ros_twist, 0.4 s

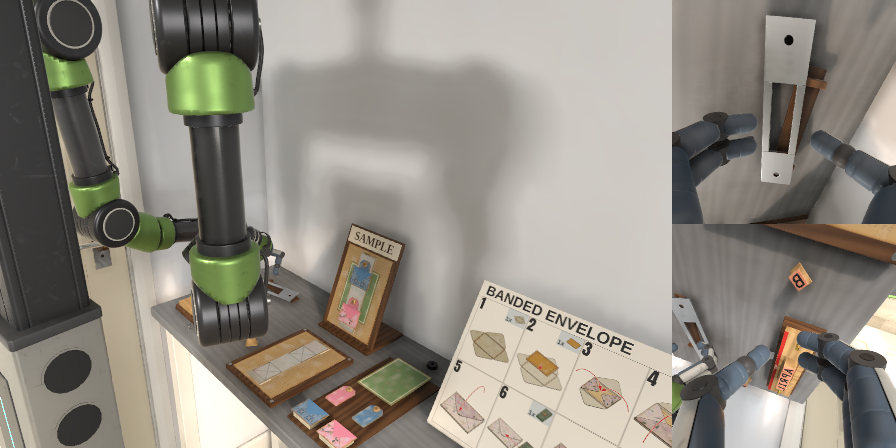R 346 121 106, 21 27 -94, -94 -19 -27, 25, tips 0 -22 146, 12 21 146, -12 20 147. L 560 244 34, 25 -4 -97, 97 3 25, 45, tips 0 31 130, 12 -30 131, -12 -30 130. Base. Camera -319 -789 727, 70 62 -36, 66 -75 0

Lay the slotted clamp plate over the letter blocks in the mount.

right_twist: {linear: {x: 0.000, y: 0.000, z: 0.000}, angular: {x: 0.00, y: 0.00, z: 0.00}}
right_gripper: {position: 0.025}
right_thumb: {thumb_x: 0.000, thumb_y: 0.000, thumb_z: 0.000}
right_index: {index_x: 0.000, index_y: 0.000, index_z: 0.000}
right_middle: {middle_x: 0.000, middle_y: 0.000, middle_z: 0.000}
left_twist: {linear: {x: -0.001, y: 0.001, z: -0.001}, angular: {x: 0.00, y: -0.01, z: 0.01}}
left_gripper: {position: 0.048}
left_thumb: {thumb_x: 0.000, thumb_y: 0.000, thumb_z: 0.000}
left_index: {index_x: 0.000, index_y: 0.000, index_z: 0.000}
left_middle: {middle_x: 0.000, middle_y: 0.000, middle_z: 0.000}
cmd_vel: {linear: {x: 0.000, y: 0.000}, angular: {z: 0.000}}
